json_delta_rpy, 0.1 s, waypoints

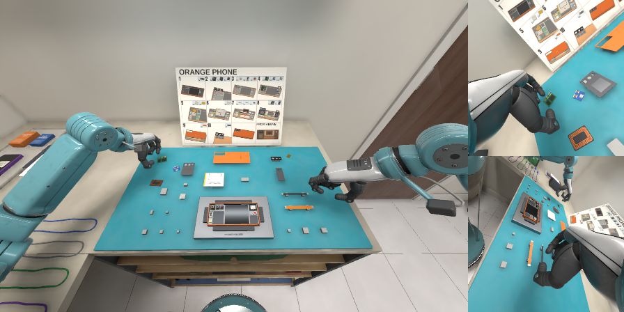R 385 -243 96, 0 0 -100, 41 91 0, 14, tips 18 27 106, 18 67 108, 6 43 74. L 551 274 55, -2 -8 -100, -100 6 2, 21, tips 17 -22 107, 16 -72 108, 6 -43 74. Base. Head 0 46. Camera 168 0 466, 70 0 -72, 0 -100 0

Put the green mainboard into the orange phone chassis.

{"right": {"position": {"x": 0.1, "y": 0.2, "z": -0.1}, "rotation": {"roll": -0.1, "pitch": 0.3, "yaw": 0.2}, "grip": 0.15, "thumb": {"thumb_x": -0.1, "thumb_y": 0.1, "thumb_z": 0.1}, "index": {"index_x": 0.0, "index_y": -0.8, "index_z": 0.0}, "middle": {"middle_x": 0.0, "middle_y": 0.0, "middle_z": -0.4}}, "left": {"position": {"x": 23.4, "y": 3.9, "z": -8.3}, "rotation": {"roll": -0.3, "pitch": -0.3, "yaw": 9.0}, "thumb": {"thumb_x": -0.3, "thumb_y": 0.0, "thumb_z": 0.0}, "index": {"index_x": -0.2, "index_y": 0.0, "index_z": -0.1}, "middle": {"middle_x": -0.3, "middle_y": -0.1, "middle_z": -0.3}}, "base": {"forward": 0.3, "left": 0.4, "turn_left": 0.0}}
